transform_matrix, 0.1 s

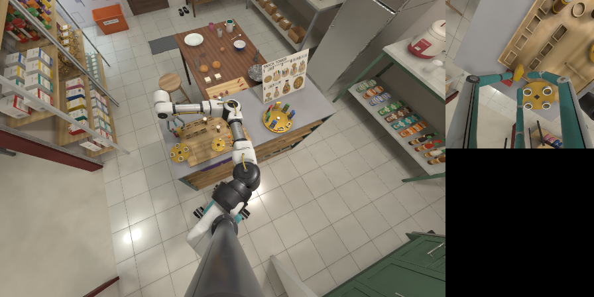R 607 -242 124, 0 0 -100, -94 33 0, 40, tips 0 -26 200, 23 13 199, -23 14 199. Base. Head -50 68. Camera 28 -52 1040, 24 -28 -93, -76 -65 0
matrix: -0.332 -0.943 -0.003 0.607 -0.943 0.332 0.001 -0.242 0.000 0.003 -1.000 0.124; gripper: 0.040; thumb: 0.000 -0.026 0.200; index: 0.023 0.013 0.199; middle: -0.023 0.014 0.199
base: 0.000 0.000 0.000
head: -0.865 1.186

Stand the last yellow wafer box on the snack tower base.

matrix: -0.332 -0.943 -0.004 0.606 -0.943 0.332 0.000 -0.242 0.001 0.004 -1.000 0.117; thumb: 0.000 -0.027 0.199
head: -0.864 1.186
